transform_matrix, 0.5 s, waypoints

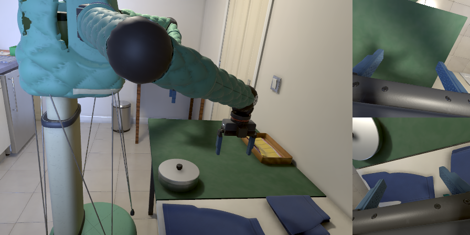R 591 -457 212, 0 0 -100, 100 0 0, 109. L 439 174 213, 0 0 -100, 0 100 0, 108. Base. Camera 226 -1238 646, 16 92 -36, 99 -14 9
right matrix: 0.003 1.000 0.002 0.591 1.000 -0.003 0.004 -0.457 0.004 0.002 -1.000 0.212; gripper: 0.109
left matrix: -1.000 0.000 0.002 0.439 0.000 1.000 0.002 0.174 -0.002 0.002 -1.000 0.213; gripper: 0.108
base: 0.000 0.000 0.000

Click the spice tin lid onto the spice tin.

done
